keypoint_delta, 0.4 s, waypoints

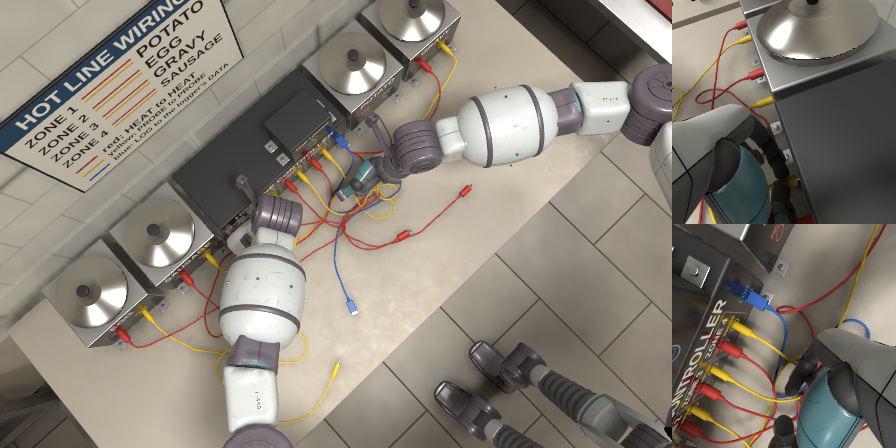R -4 1171 271, -74 45 -49, 28 88 38, 14, tips 24 34 133, 26 83 135, 9 54 93. L -209 1220 211, 5 91 41, 66 -34 67, 0, tips 24 -45 133, 30 -69 137, 9 -56 78. Base. Camera 1260, -2 98 17, 100 2 0

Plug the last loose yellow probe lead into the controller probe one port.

R500501501501504501499496498t500500500i500500500m500500500 L496498506496500503497500502t505483491i501517489m500500500 B500500500
